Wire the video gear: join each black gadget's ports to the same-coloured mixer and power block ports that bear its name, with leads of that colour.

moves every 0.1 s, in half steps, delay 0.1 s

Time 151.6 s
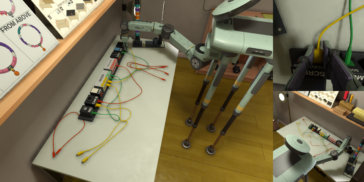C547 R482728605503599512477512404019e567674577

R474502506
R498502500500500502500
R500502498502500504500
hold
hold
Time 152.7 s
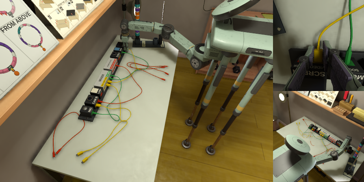C547 R481728605502599511476511403019e568674578

R500500500
hold
hold
hold
R500500500500500500510
R500500500500500500505
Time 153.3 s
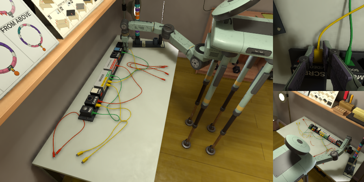C547 R481728605502599511476511403019e568674578

hold
hold
R500498500
R504490500
R508476497
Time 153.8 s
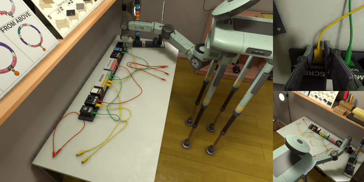C547 R481728605502599511476511403024e568674578

R516456495
R525442488500498500500
R544442479500488500500
R560454465500474500506e571458531
R571470458498450500500e589466537
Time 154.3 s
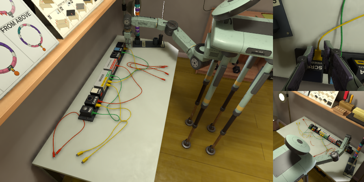C547 R489716601501599512482512402024e574668581

R573484454498426500500e593482539
R577496452496410498500e593498537
R576504450496404496500e587508531
R576506450496402496500e582516528
R578506448498400496500e578518524
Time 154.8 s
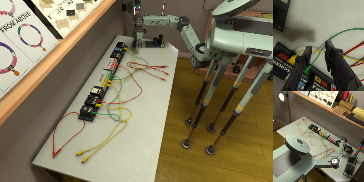C547 R508713589494599509550510414030e598663590

R578504448498400496500e572524521
R576506450498402496500e564528517
R576506450498400496500e559534516
R576506450498400494500e553532512
R576506450500402494500e547532508
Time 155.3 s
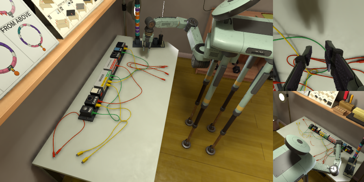C547 R528714576492600502598508484030e617669595

R578506450500402494500e547530506
R576504450502402496500e552508500
R578504450502400496500e552506498
R578506450502402496500e552494492
R576508450502402496500e548500492
